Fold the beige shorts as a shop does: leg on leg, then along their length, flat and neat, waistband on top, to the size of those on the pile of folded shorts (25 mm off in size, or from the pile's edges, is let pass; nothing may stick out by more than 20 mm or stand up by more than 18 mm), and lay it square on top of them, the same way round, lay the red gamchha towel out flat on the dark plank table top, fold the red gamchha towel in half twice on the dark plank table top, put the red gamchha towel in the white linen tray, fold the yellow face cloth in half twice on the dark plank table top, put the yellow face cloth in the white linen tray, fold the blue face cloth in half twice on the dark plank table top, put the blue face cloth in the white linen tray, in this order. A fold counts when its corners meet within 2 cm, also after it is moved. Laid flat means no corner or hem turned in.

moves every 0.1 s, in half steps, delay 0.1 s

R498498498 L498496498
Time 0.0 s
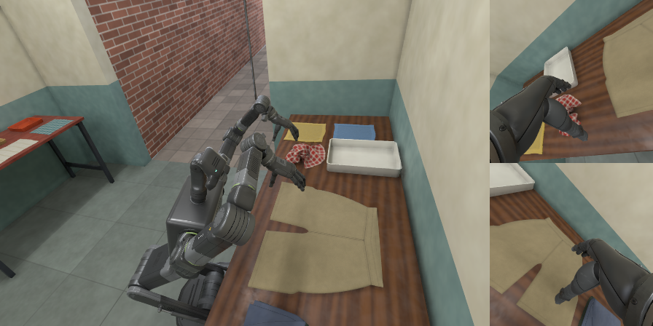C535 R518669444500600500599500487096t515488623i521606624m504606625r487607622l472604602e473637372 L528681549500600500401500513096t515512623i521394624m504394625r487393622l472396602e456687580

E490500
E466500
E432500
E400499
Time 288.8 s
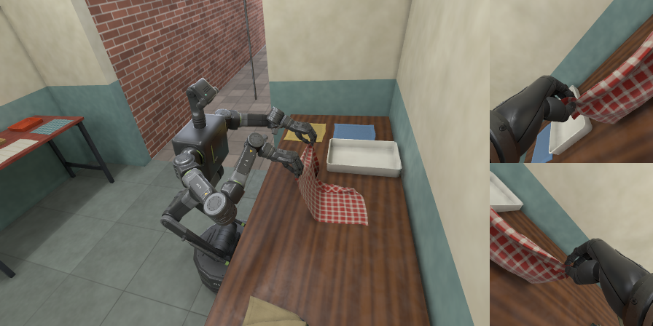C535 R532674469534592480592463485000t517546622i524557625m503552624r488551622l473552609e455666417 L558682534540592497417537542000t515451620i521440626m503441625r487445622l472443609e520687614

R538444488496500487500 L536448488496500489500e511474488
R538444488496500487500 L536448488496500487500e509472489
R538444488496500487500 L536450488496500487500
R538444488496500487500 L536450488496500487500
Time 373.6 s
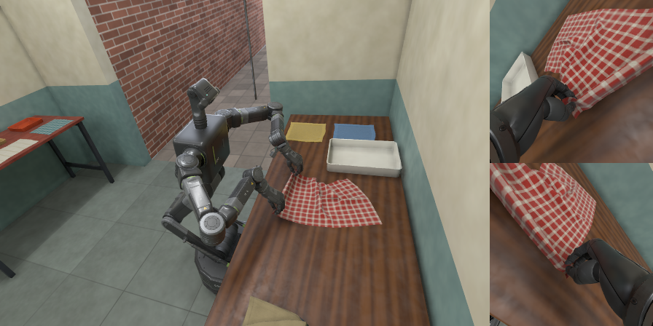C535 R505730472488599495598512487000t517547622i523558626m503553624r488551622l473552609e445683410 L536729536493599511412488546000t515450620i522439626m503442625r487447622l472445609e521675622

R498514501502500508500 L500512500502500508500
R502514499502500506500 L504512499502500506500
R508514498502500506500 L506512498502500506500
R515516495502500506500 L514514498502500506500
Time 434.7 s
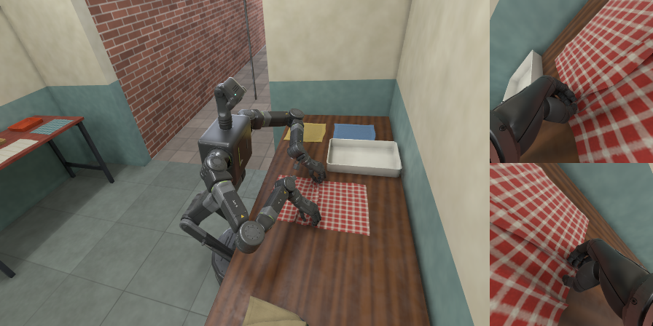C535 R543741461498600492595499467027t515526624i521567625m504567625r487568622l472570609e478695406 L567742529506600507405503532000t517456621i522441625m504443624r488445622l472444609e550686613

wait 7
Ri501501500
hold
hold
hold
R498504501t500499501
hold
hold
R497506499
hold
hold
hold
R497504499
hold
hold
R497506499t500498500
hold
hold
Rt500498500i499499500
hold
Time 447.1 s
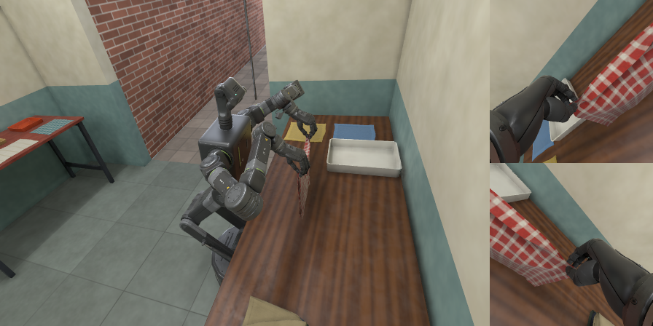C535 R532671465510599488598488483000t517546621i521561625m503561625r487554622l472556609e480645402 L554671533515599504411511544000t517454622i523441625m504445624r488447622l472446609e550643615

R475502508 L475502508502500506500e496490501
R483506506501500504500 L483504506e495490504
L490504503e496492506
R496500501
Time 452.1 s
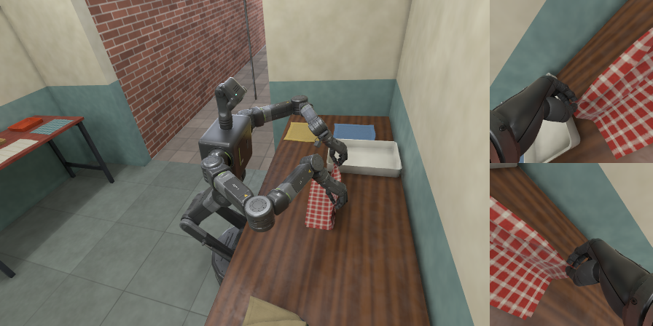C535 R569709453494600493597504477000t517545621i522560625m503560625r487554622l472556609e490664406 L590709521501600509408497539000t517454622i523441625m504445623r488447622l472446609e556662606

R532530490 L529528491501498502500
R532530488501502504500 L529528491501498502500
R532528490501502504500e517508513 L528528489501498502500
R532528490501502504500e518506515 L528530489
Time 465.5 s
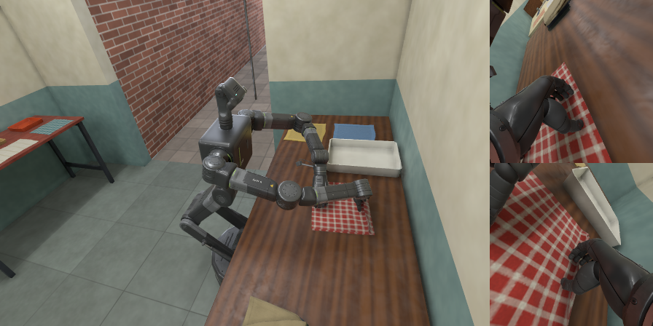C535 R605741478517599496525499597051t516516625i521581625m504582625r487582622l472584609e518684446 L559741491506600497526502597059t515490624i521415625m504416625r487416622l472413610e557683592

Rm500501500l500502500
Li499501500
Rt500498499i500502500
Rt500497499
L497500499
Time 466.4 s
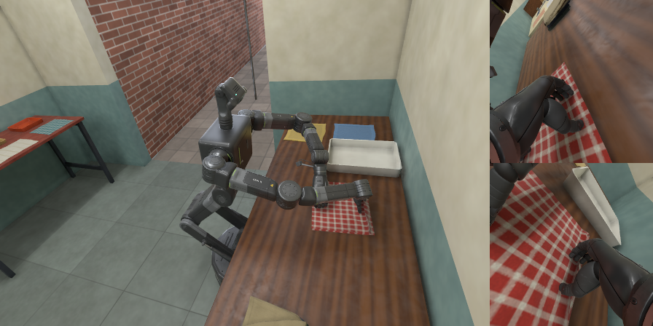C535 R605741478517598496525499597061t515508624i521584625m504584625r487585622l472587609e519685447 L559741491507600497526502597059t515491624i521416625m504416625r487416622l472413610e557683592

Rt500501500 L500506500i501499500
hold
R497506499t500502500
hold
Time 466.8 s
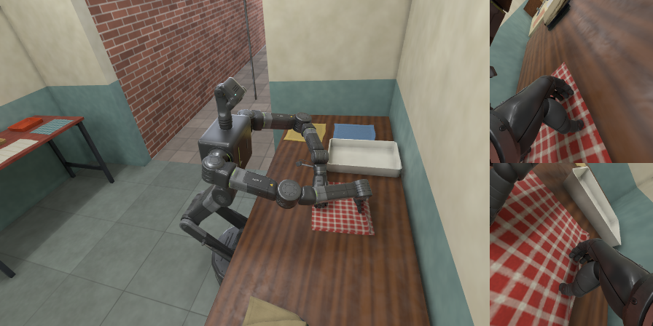C535 R605742478517598496525499597061t515508624i521584625m504584625r487585622l472587609e519684447 L559741491507600497526502597059t515491624i521416625m504416625r487416622l472413610e557683592

Ri500503501
Rt500502500
Ri501503500
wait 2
R498506501500500500500t500504500i500499500m500499500r500496500l500496500 Lt500496500i500502500m500501500r500505500l500505500
Rt501510500i500495500m500497500r500494500l500494500 Lt500490500i500505500m500502500r500506500l500507500
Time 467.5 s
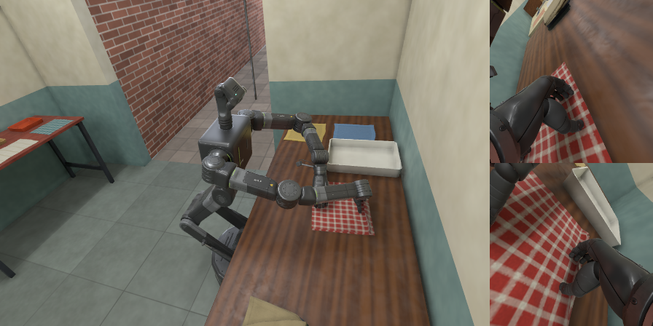C535 R605741477517598496526499597060t515509624i521584625m504584625r487585622l472587609e519684447 L559741491507600497526501597060t515491624i521416625m504416625r487416622l472413610e557683591

Rt501520498i500490499m500495499 Lt501481498i499509499m500505499
Rt502529495i500485499m500492499r500497500l500497500 L498508501498502501500t502472496i499515499m500508499r500503500l500503499
R498506501502500499500t503528493i500484498m500490498r500495500l500496500 L498506501t502473494i500516498m500510499r500504500l500504500
R497506499t502514497i500488499m500492499r500493500l500493500 Lt501487497i500511499m500508499r500508500l500507500
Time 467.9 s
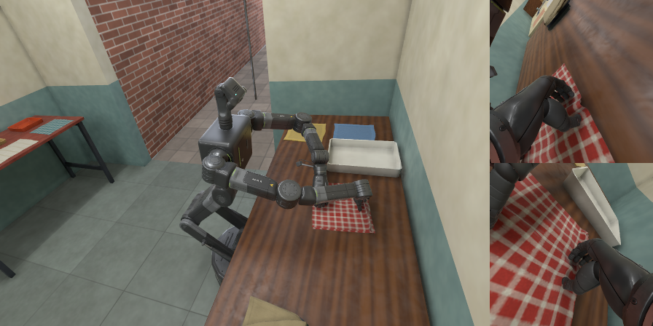C535 R605742478517598497525499597037t515526623i521577625m504579625r487579622l473581609e519685447 L559742491507600496526502597036t516474623i520424625m504421625r488422622l472420609e557684592

Rt500501500i500494499l500495500 L499506503t500498500i500505500r500506500l500505500
R496506495t499489504i500502501m500501501r500499500l500499500 Lt499510503i500497501m500499501r500501500l501500500
Rt498480505i500508502m500505502r500504500l500504500 Lt499519504i500491501m500495501r500495500l500495500
Rt499479504i500509502m500506502r500505500l500505500 Lt499520503i501490501m500494501r500494500l500494500
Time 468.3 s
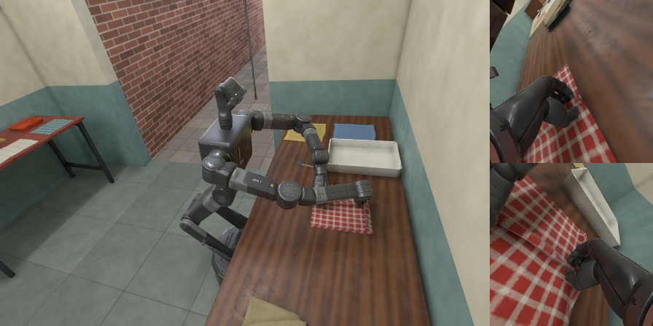C535 R606742478518598498525497597018t516537621i521568624m504572624r487573622l473575609e519685447 L559742491506600495526503596018t516464621i520433624m504428624r488428622l472426609e557684592

Rt499483502i500510501m500504501 Lt499515502i501489502
Rt500485501i500509500 Lt500511501i501491501
Rt501486501i500507500 Lt500509501i500493501
R497508497t501486501i501506500 Li500494500
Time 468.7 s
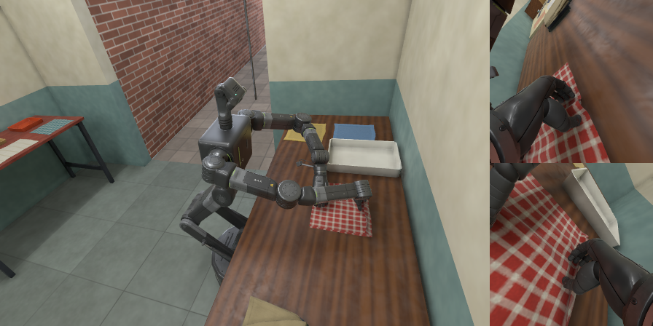C535 R606742478518598498525498597040t514522623i521575625m504577626r487577622l473579609e519685447 L559741491507600495526503596043t515482624i521424625m504423625r487422622l472420609e557684592

Rt501486501i501507500 Lt501506501
Rt501485501i501508501
Rt502487501i500506501m500498499r500499500l500499500 Lt501500500i500499500r500503500l500503500
Rt501493501i500504501m500499500r500497500 Lt501489499i500506500m500502500r500504500l500504500
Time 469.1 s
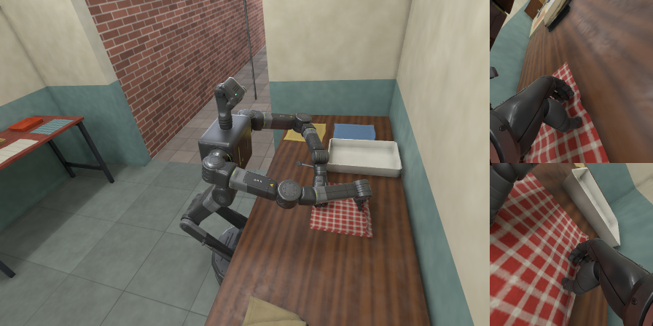C535 R606742478518598497525498597043t514519624i521575625m504577626r487577622l473580609e519685447 L559741491507600496526503596048t514485624i521419625m504423625r487422622l472420609e557684592

Rt501503500i500499500m500498499r500494500l500494500 Lt502478496i500512499m500505499
Rt501509499i500496500m500498500 Lt503469492i500517497m500508498l500502500
Rt502512498i500495499m500497499 Lt502480495i500514498m500508499r500504500l500504500
Rt502509499m500498500r500498500l500498500 Lt500496500i500507500r500506500l500507500
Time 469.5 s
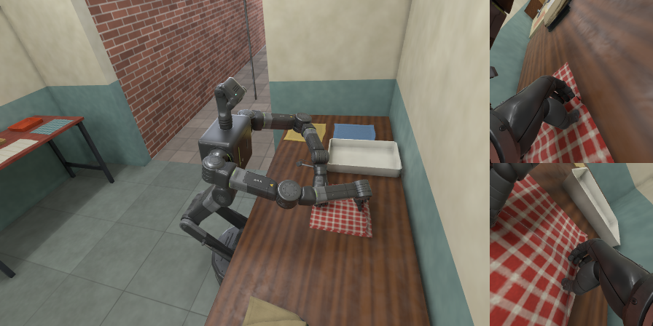C535 R606742478518598497525498597040t514520624i521575625m504575625r487572622l472575609e519685447 L559742491506600495527503596021t516464621i521429624m504428624r488426622l472424609e557684592

Rt501508499i500494500m500497500r500498500l500498500 Lt500505502i500502500l500505500
Rt501503500i500496500r500497500l500497500 Lt499511503i500498501m500498501r500499500l500499500
Rt501501500i500498500l500497500 Lt499518504i500494501m500495501r500495500l500495500
Rt500499501i500498500m500498500r500497500l500497500 Lt499518503i500493501m500494501r500495500l500494500
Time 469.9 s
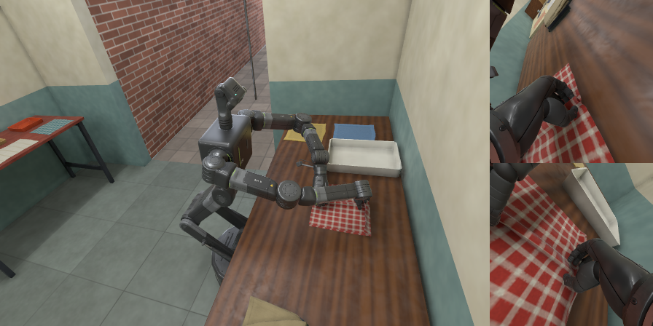C535 R606742478518598498525498597028t515529623i521571625m504572625r487570622l472572609e519685447 L559742491506600495526503596014t516463621i521434624m504432624r488431622l472429609e557684592

R497510497t500498501m500499500 Lt499515503i500492502r500497500
Rt500497501i500499500 Lt500514502i500492502
Rr500499500l500498500 Lt500512501
R497508497 Lt501511501i501495501
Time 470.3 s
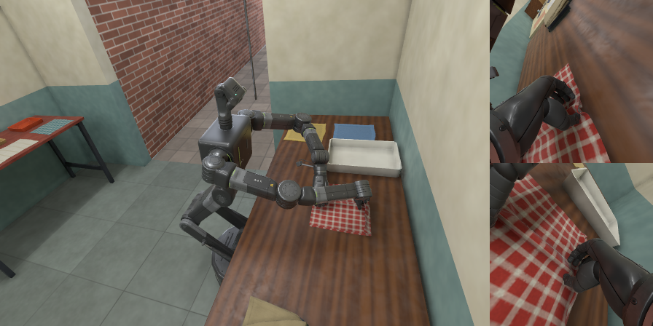C535 R606742478518598498525498597027t515528623i521571625m504570625r487567622l472569609e519685447 L559741491507600495526503596035t514477624i521428625m504426625r487426622l472423609e557684592

Rt500497501l500499500 Lt501506501i501498500m500502500r500501500l500502500
Rt500495501i500500501m500501500r500503500l500503500 Lt501496500i500502499m500501500r500505500l500505500
Rt500494501i500501500r500505500l500506500 Lt501487498i500507499m500502500r500506500l501506500
Ri500502500r500506500l500506500 Lt502479496i500511498m500503499
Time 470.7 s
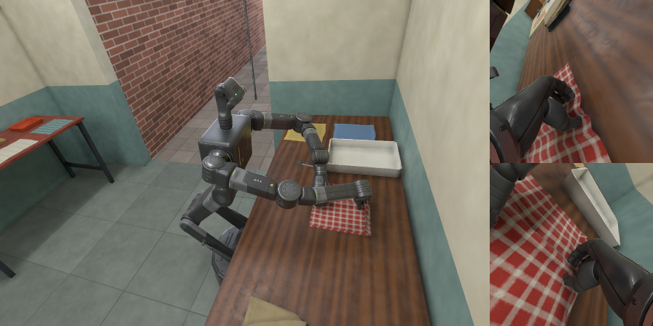C535 R606742478518598498525498597028t515528623i521570625m504571625r487567622l472568609e519685447 L559741491507600496526503596040t515482625i521427625m504428625r487428622l472426609e557684592

Ri501500500m500499500r500502500l500502500 L496506501t503472492i500515497m500506498
Ri501500501 Lt502479494i499513497m500507499r500503500l500503500
Rt500497501i500502500m500501500r500496500l500497500 Lt501490497r500505500l500505500
Rt501507499i500497500m500499500r500495500l500496500 L498506501t500499501i500504500r500505500l500506500
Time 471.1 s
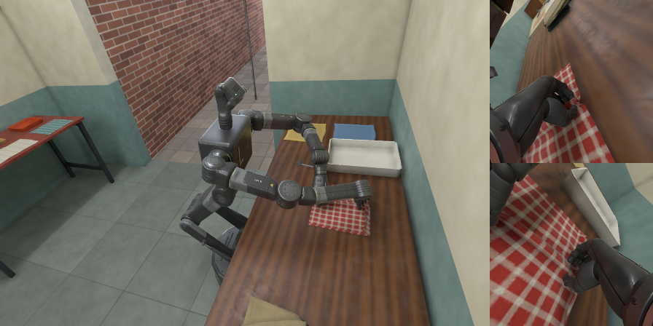C535 R606742478518598498525498597029t515526623i521571625m504571625r487571622l472573609e519685447 L559742491506600496526503596006t516458619i521439623m504433623r487433622l473430609e557684592

Rt502517496i500492498m500496499 Lt500503502i500503500r500505500l500505500
Rt503522493i500488497m500494498 Lt500505503i500502501m500501501r500504500l500504500
Rt502515495i500489498m500495499r500498500l500498500 Lt500506503i500500501m500500501
R497508497t500504499i500495499r500498500l500497500 L499508503t500506503r500502500l500502500
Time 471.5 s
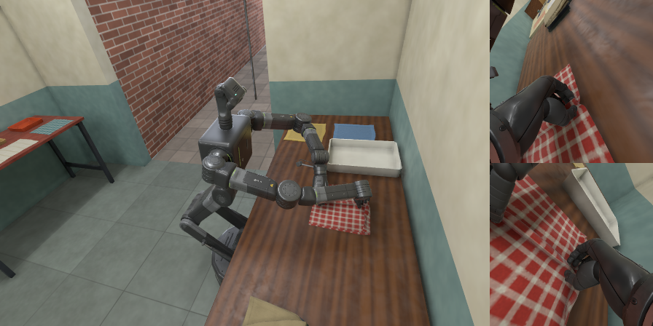C535 R606742478518598498525498597012t516540620i521566624m504567624r487567622l472569609e519685447 L559742491506600495526503596006t515459621i521440624m504436624r487439622l473437609e557684592

Rt499496503i500499501m500500501r500497500l500497500 L499510503m500501500r500503500l500502500
Rt499494503l500497500 Lt500504501l500502500
Rt499493503i500500501r500498500l500497500 Lt500505501l500502500
Rm500500501r500498500l500497500 Lm500500501
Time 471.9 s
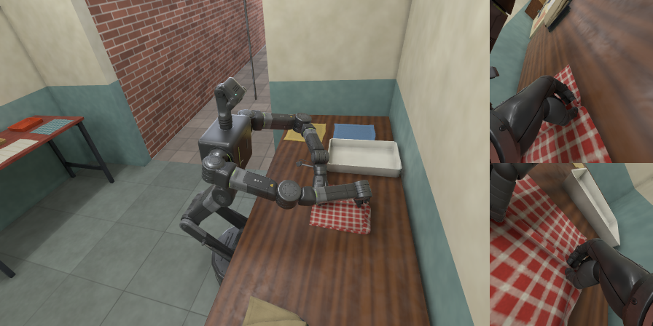C535 R606742478518598498525497597010t516540621i521563624m504565624r487564622l472566609e519685447 L559742491506600495526503596009t515462623i521440624m504437624r487442622l472440609e557684592

Rt500495502i500501501r500498500
Ri500502501 Lt500504501
Rt500496501m500499500r500498500l500499500
hold
Rt500495501
Lt500504501
hold
Rt500496501r500501500l500501500 Lt500504501i500498501r500498500l500498500
Ri500499501m500497500r500502500l500502500 Lt501503501m500501500l500497500
Rt500502500m500499500r501500500l500500499 Lt501498500i501500500m500502499r500501500l500500499
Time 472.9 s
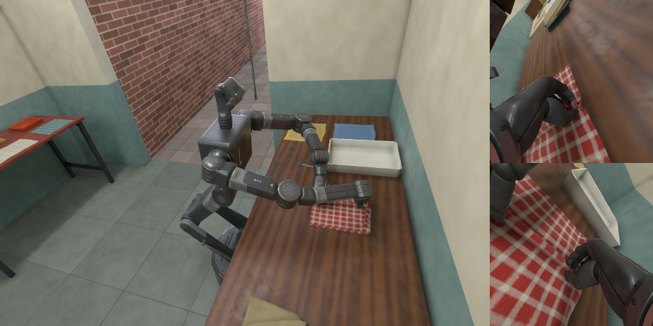C535 R606742478518598498525497597014t515535623i521563624m504565625r487560622l472562609e519685447 L559742491506600495526503596011t515465623i521441624m504437625r487442622l472441609e557684592

Rt501512497i500495499m500497499r500499500l500499500 Lt501494499i500502500m500503499l500502500
Rt502521493i500490497m500495498r500498500l500498500 Lt501493498i500503499
Rt503524489i500487495m500493497r500498500l500498500 L499508503t502489496i500506498m500503499
Rt502519491m500493498r500498500l500498500 Lt503482493i500510496m500505498r500501500l500501500
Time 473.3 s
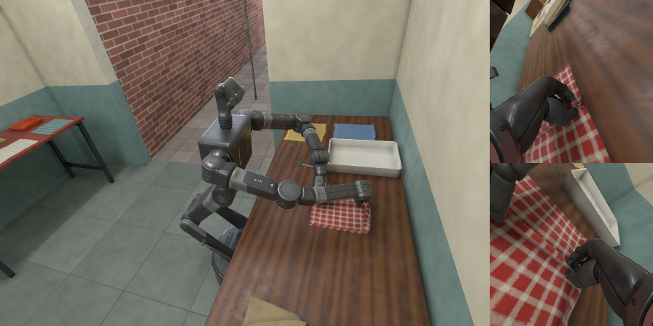C535 R606742478518598498525497597004t516543621i521561625m504561624r487560622l472562609e519685447 L559742491506600495526503596007t515462623i521441625m504440624r487443622l472441609e557684592

Rt503520490i499485495l500498500 Lt503477490i499514495m501506498
Rt503520489m501492497 Lt504476488i499515494m501506497
Rt503521488i499484494m501491496r500498500l500498500 Lt505478489i499516494m500506498r500501500l500501500
Lt505478489m500507498
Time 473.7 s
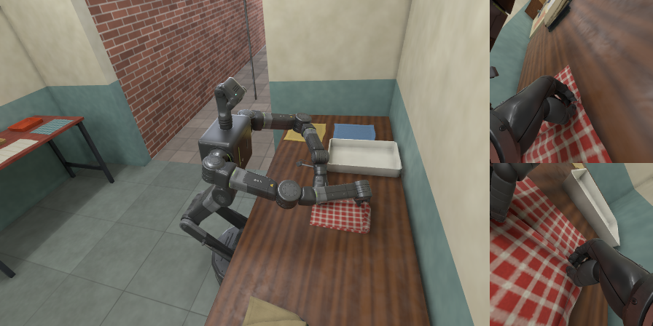C535 R606742478518598498525497597000t516546621i520560624m504561625r487558622l472560609e519685447 L559742491506600495526503596000t514455620i521442624m504442624r487444622l472442609e557684592

Rt503521489 Li499516494r500502500l500502500
R496508495i500483494 Lt505478488i498517493m501508497
Lt505477488r500503500l500502500
Rt503522488m500490496r500499499l500499500 Lm500508497
Lm500508497
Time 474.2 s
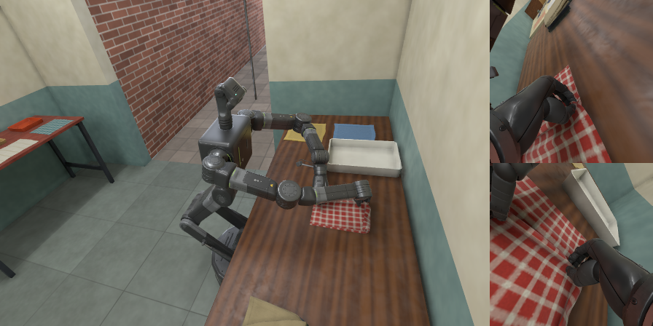C535 R606741478518598498525497597000t517546621i521560625m504561625r487557622l472558609e519685447 L559742491506600495527503596000t513455621i520442624m504443624r487446622l472444609e557684592

Rr500499500 Li500518493r500501499
Rm501490496r500499500
R497508497 L499506503m501508497l500501500
R497500497i499483493 L499498503t506476488i500518493m501509497r500501500
R497490497r500499500 L499488503
R496474495 L498474501i500519492
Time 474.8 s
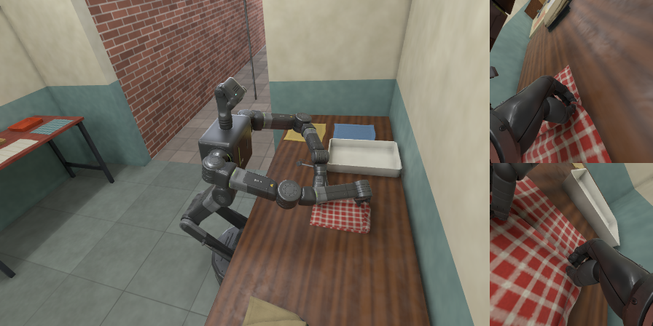C535 R606741478518598498525497597000t517546621i521560625m504560625r487556622l472557609e519685447 L559741491506600496527503596000t513455621i520443625m504443625r487447622l472446609e557684592

R495460497t502523488 L496460499t506475487m500510496r500502500l501501500
R494452500497500499500i499482493l500499500 L494452500501500497500i500519492
R492452502m501491496r500499500 L492452502t506474486l500501500
R490454503498500501500 L492454502504498499500i500520492l500501500
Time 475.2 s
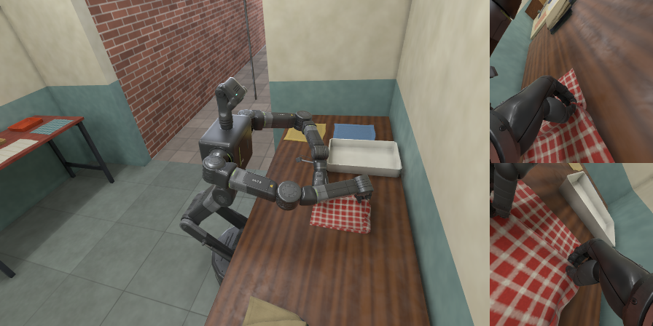C535 R605734477518598497525499597000t517547621i522561625m504559625r487555622l472557609e518683444 L559734491507600496526502596000t513455621i519443625m503444625r487449622l473447609e558681592

R490456503498500501500 L490456503504498499500
R489454504496500499500m500490496 L490454501r500501500
R489456504 L488454502501500497500t508473486m502510495l500501500
R489454504 L490454503e504470501
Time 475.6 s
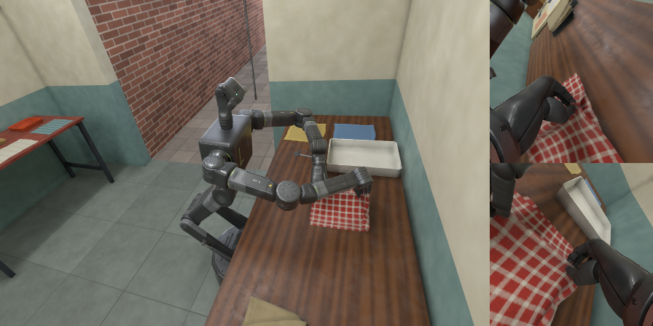C535 R604726478518598495525501597000t517547621i523561625m504559625r487555622l472556609e517679440 L557725492508600498526500597000t511456622i517443625m503444625r487449622l473447609e558676593

R490454503i497481493 L490456503
R490454503e499474490 L490456503
R490454501t502523487r500499500l500499500 L490456501
R490454501t503524487m501490496 L490454501
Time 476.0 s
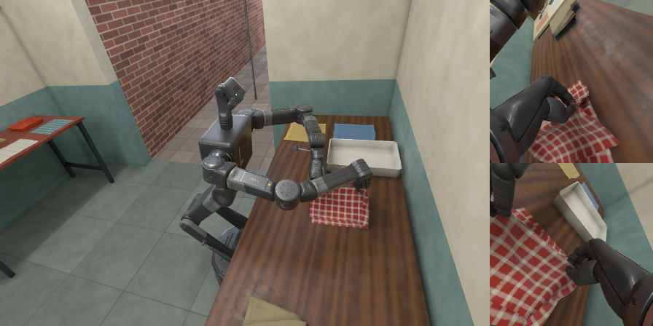C535 R602717479518598494525501597000t517546621i521560626m503559625r487554622l472556609e517675437 L556717492509600498526499597000t511456622i517443625m504444626r487450622l472448609e559671593

R490456503i499481492 L490456501
R492456502 L492454501
R490456503i498480492 L492456502
R490454501 L490454501
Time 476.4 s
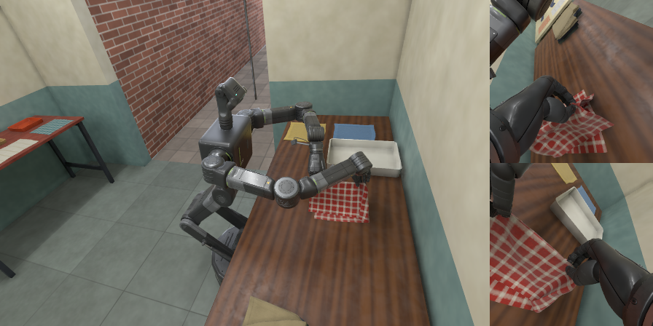C535 R601709479518598494525501597000t517546621i522560626m504559626r487554622l472556609e516671436 L555708492509600498525499597000t511456622i517443625m504444626r487450622l472448609e559667593

R490456501 L490458501
R492462501r500499500 L492464501
R494472502 L494472502
Rl500499500
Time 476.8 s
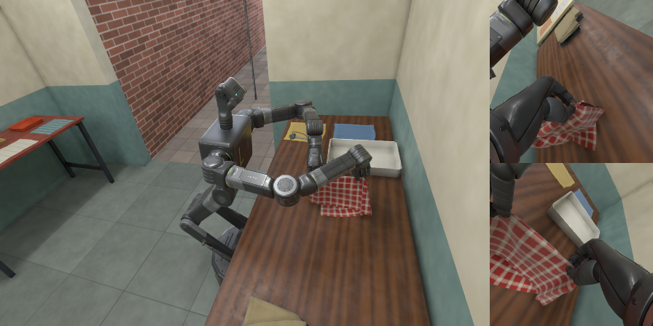C535 R599701479518598494525501597000t516546621i520561626m504558625r487553622l472556609e516667434 L553701493509600498526499597000t511456622i517443625m504444626r487450622l472448609e559663593

R498494501
hold
hold
hold
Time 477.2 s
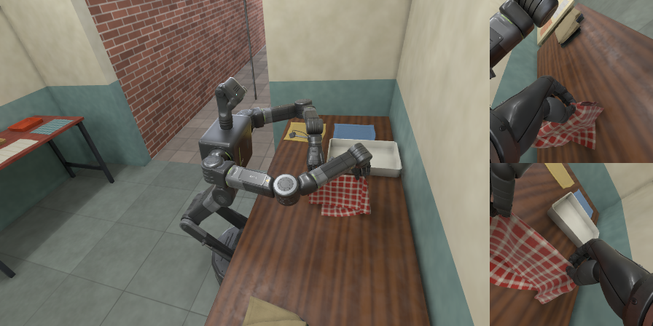C535 R600700479518598494525501597000t516546621i520561626m504558625r487553622l472555609e516667435 L553700493508600498526499597000t511456622i517443625m504444626r487450622l472448609e559662593

hold
hold
hold
hold
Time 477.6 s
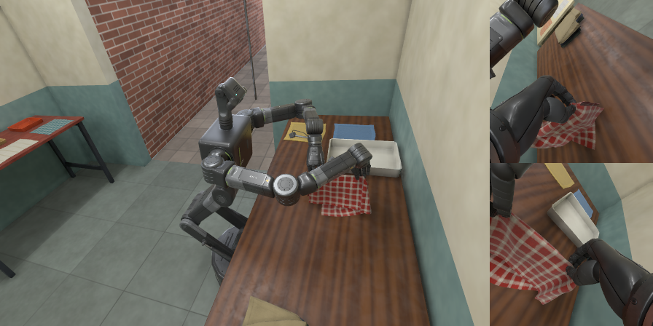C535 R599700479518598494525501597000t516546621i520561626m504558625r487553622l472555609e516667435 L553700493508600498526499597000t511456622i517443625m504444626r487450622l472448609e559662593

hold
hold
hold
hold
hold
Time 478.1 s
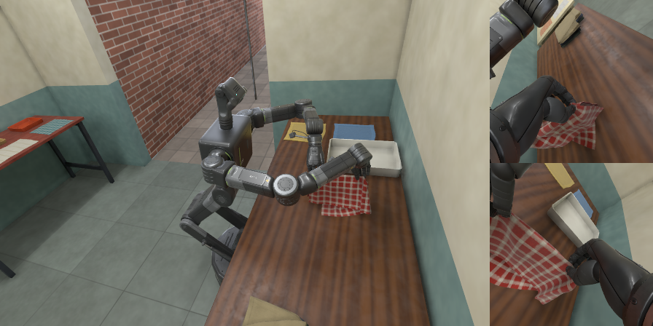C535 R599700479518598494525501597000t516546621i520561626m504558625r487553622l472555609e516667435 L553700493508600498526499597000t511456622i517443625m504444626r487450622l472448609e559662593

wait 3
R504504499499502498500 L507494496
R511512494499502496500 L517492493
R520524491500500494500 L528488489e501492491
R524532490499500492500 L536488488
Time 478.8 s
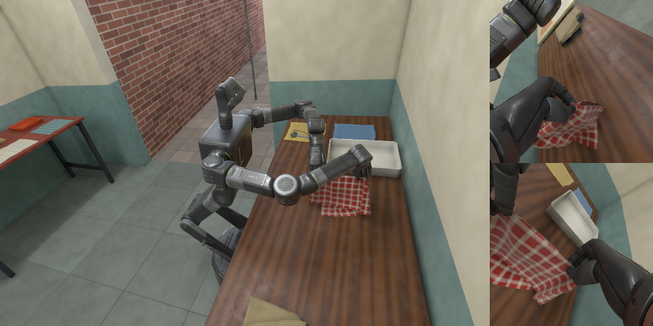C535 R601702479519598494526501597000t516546621i520561626m504558625r487553622l472555609e516667435 L555699492508600498526499597000t511456622i517443625m504444626r487450622l472448609e560662592

R524536490 L538488488
R518536492498500494500 L534492489
R513538494 L532494490
R509542495 L529496491
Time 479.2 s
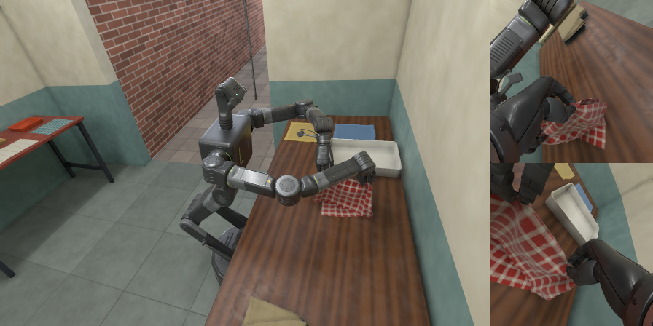C535 R606709477523597494526500597000t516546621i520560626m504558625r487553622l472555609e518670438 L563697490508600498526499597000t511456622i517443625m504444626r487450622l472448609e560661589

R505542496 L527498491
R503544497e504516511 L525500492
R503546497e502516512 L523500493
R501546497e502518512 L518502492
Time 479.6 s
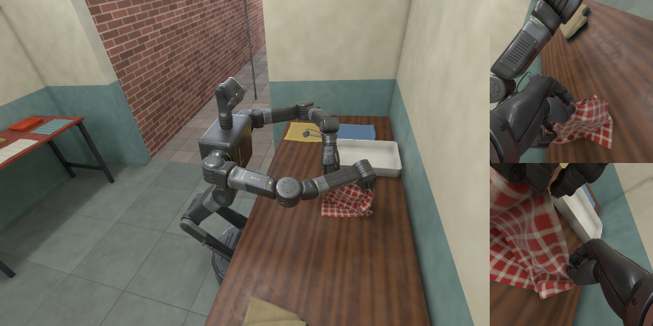C535 R608718476523597493526500597000t516546621i520560626m504558625r487553622l472555609e518674440 L569698488508600498526499597000t511456622i517443625m504444626r487450622l472448609e560662586

R499540498 L515502493
R497528499 L510504497
R497514499 L504500499
R498504501
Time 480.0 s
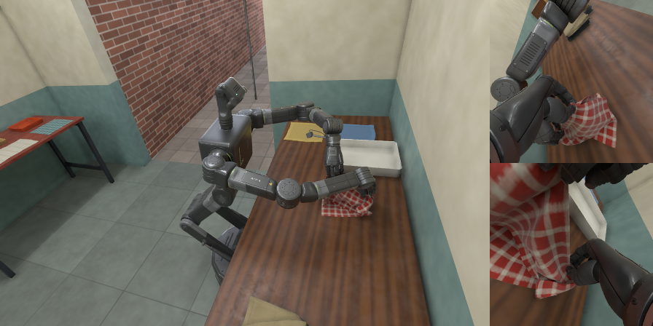C535 R608726475523597493526500597000t516546621i520560626m504558625r487553622l472555609e518678441 L572698487508600498526499597000t511456622i517443625m504444626r487449622l472448609e560662585

hold
hold
hold
hold
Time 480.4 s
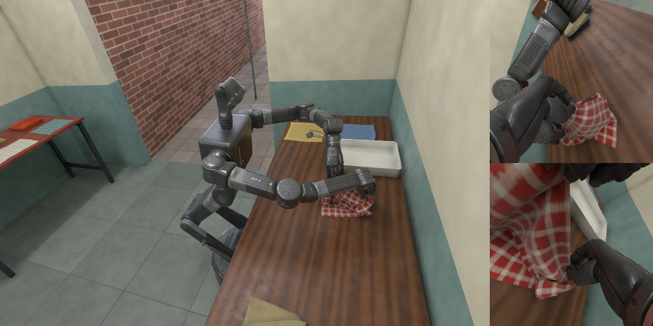C535 R608726475523597493526500597000t516546621i520560626m504558625r487553622l472555609e518678441 L572698487508600498526499597000t511456622i517443625m504444626r487449622l472448609e560662584

Rt503522489i500481493r500501500l500501500
Rt501509496i501488496m500495497r500504500l500504500
Rt499490502i501500499m500504499r500510500l500508500 L498498501497500499500
R496496499t499488503i501499500m500501500r500506500l500506500
